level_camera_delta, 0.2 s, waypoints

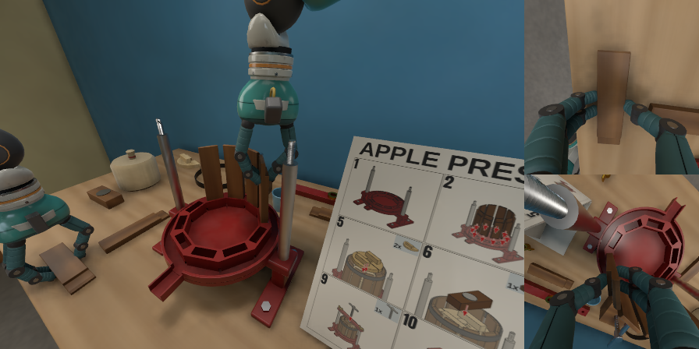R 4 152 291, -5 100 -1, -99 -5 -9, 7, tips 0 -12 145, 12 13 146, -12 13 147. L -396 329 248, -1 100 -1, 50 1 87, 31, tips 0 24 144, 12 -25 146, -12 -25 146. Base. Head 0 28. Camera 345, 0 47 88, 100 0 0

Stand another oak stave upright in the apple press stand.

R500501500500500500493t500523488i500481491m500480490 L500497500500500500485t500470486i500527490m500526490 B500500500
